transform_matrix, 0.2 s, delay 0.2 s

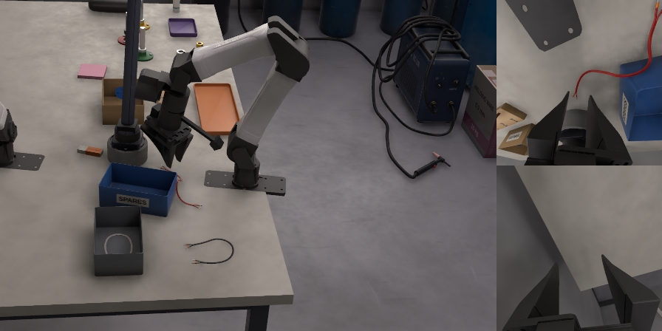R 398 -297 115, -4 0 -100, -2 100 1, 75. L 59 124 43, -14 -20 -97, 83 -56 -1, 34. Camera 1679 284 1130, -83 1 -56, -4 100 8
right matrix: -0.999 -0.022 -0.043 0.398 -0.023 1.000 0.004 -0.297 0.043 0.005 -0.999 0.115; gripper: 0.075
left matrix: 0.538 0.831 -0.139 0.059 0.807 -0.556 -0.199 0.124 -0.243 -0.005 -0.970 0.043; gripper: 0.034

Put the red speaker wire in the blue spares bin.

left matrix: 0.532 0.835 -0.141 0.050 0.803 -0.550 -0.231 0.118 -0.271 0.010 -0.963 0.014
